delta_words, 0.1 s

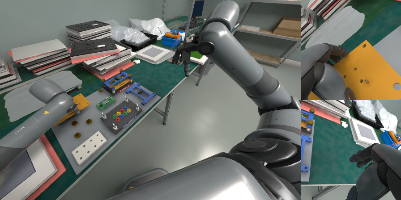R 147 262 441, 0 100 0, -29 0 96, 96, tips 17 -13 122, 29 106 123, 6 107 125, -18 107 121. L -430 444 340, 0 100 0, 75 0 -67, 96, tips 20 25 116, 30 -116 118, 6 -113 120, -19 -113 117. Base. Camera 526, 0 75 66, 100 0 0

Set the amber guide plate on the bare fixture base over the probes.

R right 0 L right 38 up 10 near 5 tipaway 0t500493503i499506503m500501500r500501501 B500500500
